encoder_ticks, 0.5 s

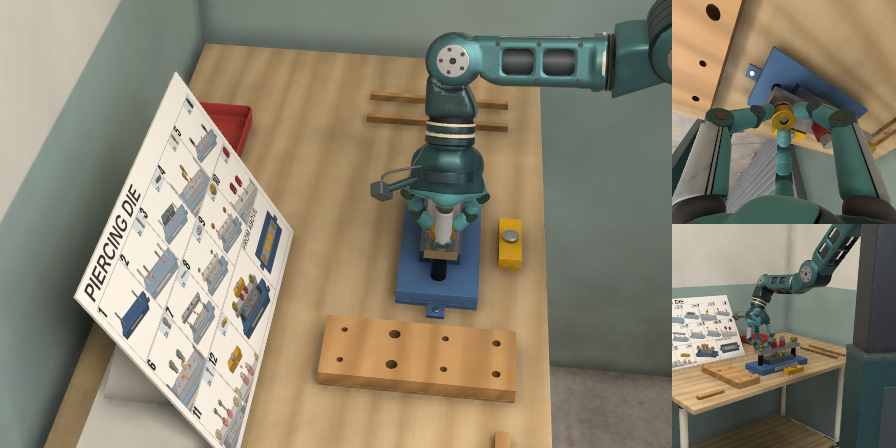R joints -28 32 52 30 -88 84, 478 247 911, 9 -15 -98, 53 -83 18, 25, tips 0 -21 150, 17 10 151, -18 11 151. Torso joints 845. Base. Camera -71 1180 1849, 46 -60 -66, -79 -62 0
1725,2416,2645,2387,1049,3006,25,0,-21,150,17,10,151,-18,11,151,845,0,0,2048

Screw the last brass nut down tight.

1709,2344,2776,2263,1294,3640,25,0,-22,150,19,10,151,-20,11,151,845,0,0,2048
